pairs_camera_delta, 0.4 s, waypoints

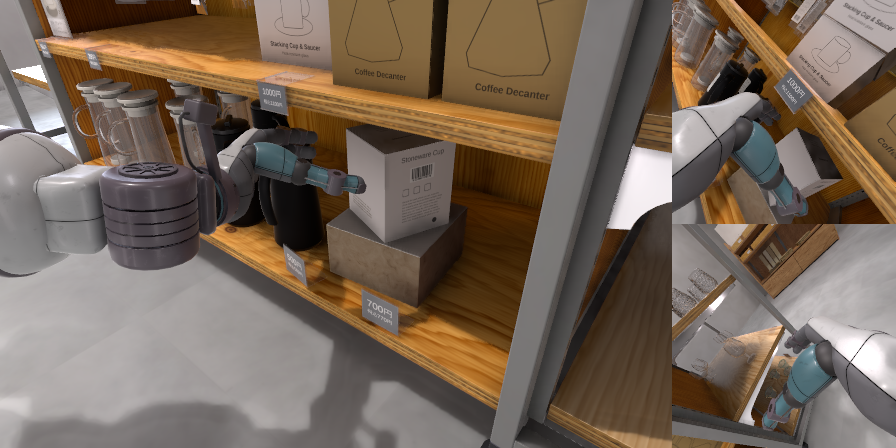R 153 3 -17, 36 -18 92, 91 29 -30, 119, tips 21 -14 152, 30 130 154, 6 130 155. L -9 -84 577, 91 -1 42, 38 45 -81, 119, tips 22 24 146, 30 -140 147, 6 -140 149. Camera 438, -6 -85 -53

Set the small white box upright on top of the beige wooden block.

R: position x=+0 y=+0 z=+0 | L: position x=-71 y=+33 z=-47 rotation rx=-2.8 ry=+2.8 rz=+13.8 grip=-1 thumb thumb_x=+0 thumb_y=+0 thumb_z=+0 index index_x=+0 index_y=+0 index_z=+0 middle middle_x=+0 middle_y=+0 middle_z=+0
